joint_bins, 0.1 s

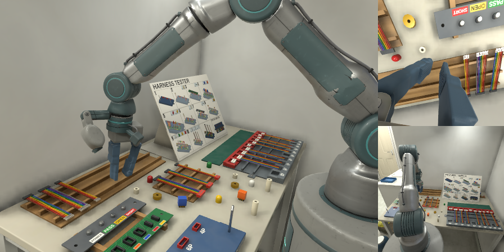R joints -13 44 90 3 44 43, 634 154 63, 3 5 -100, 53 85 6, 20. Torso joints 129. Base. Camera 165 756 466, 38 -87 -31, -90 -42 8

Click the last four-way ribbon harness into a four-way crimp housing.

123 138 109 128 138 108 57 128 128 128 128
